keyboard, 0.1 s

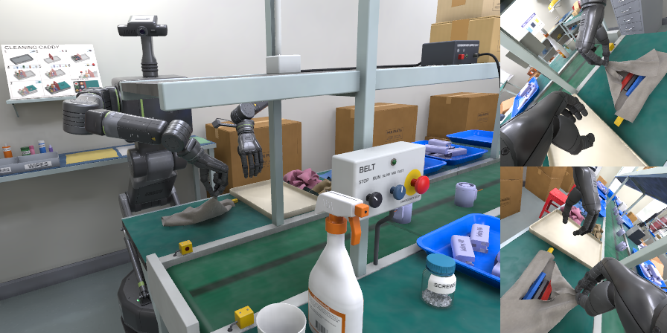R -123 360 1010, 1 100 1, 91 -2 41, 0, tips 16 35 123, 23 47 124, 5 43 123, -10 43 56, -22 42 51. L -30 349 1171, 0 100 -1, -19 1 98, 35, tips 15 -22 124, 21 -72 125, 4 -72 125, -13 -73 122, -28 -74 109. Base. Camera 461, -1 27 96, 100 5 0

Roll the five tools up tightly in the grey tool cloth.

R> d3 f5 s6 e1
